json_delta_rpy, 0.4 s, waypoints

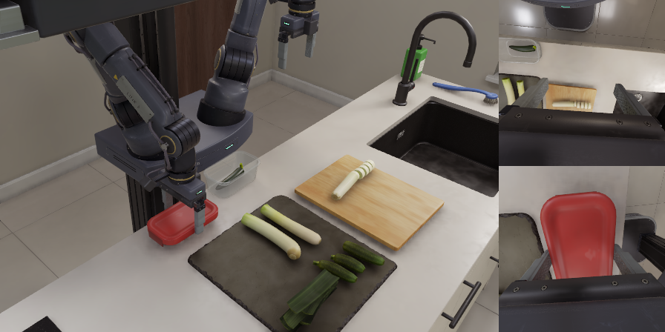R 388 -322 39, 0 0 -100, -100 1 0, 97. L 346 136 300, 0 0 -100, 0 100 0, 110. Camera 1047 -877 784, -53 63 -57, 75 66 4

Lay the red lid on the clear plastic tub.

{"right": {"position": {"x": -9.6, "y": 42.0, "z": 87.3}, "rotation": {"roll": 2.5, "pitch": -2.3, "yaw": 0.8}, "grip": 0.81}, "left": {"position": {"x": -0.3, "y": 0.2, "z": 0.0}, "rotation": {"roll": 0.0, "pitch": -0.1, "yaw": 0.0}}}
